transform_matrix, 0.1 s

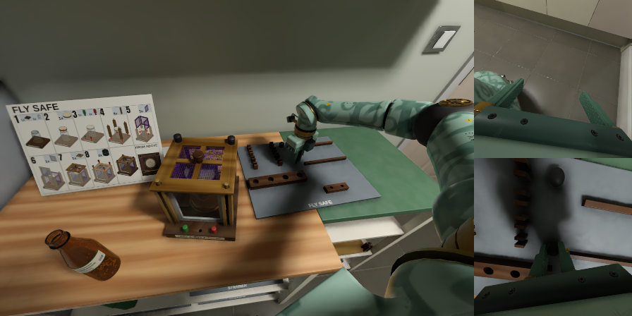R 495 -466 855, 0 0 -100, 11 -99 0, 21. L -97 336 468, -71 -1 -71, 12 98 -13, 110. Base. Head -27 44. Camera 150 -37 1350, 64 -32 -70, -45 -89 0
right matrix: 0.993 0.115 -0.005 0.495 0.115 -0.993 0.000 -0.466 -0.005 -0.001 -1.000 0.855; gripper: 0.021
left matrix: -0.695 0.119 -0.709 -0.097 0.174 0.985 -0.006 0.336 0.697 -0.128 -0.705 0.468; gripper: 0.110
base: 0.000 0.000 0.000
head: -0.465 0.773

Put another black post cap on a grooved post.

right matrix: 0.993 0.114 -0.006 0.494 0.114 -0.993 0.001 -0.451 -0.006 -0.001 -1.000 0.879; gripper: 0.000
left matrix: -0.695 0.119 -0.709 -0.097 0.175 0.985 -0.007 0.336 0.697 -0.128 -0.705 0.468
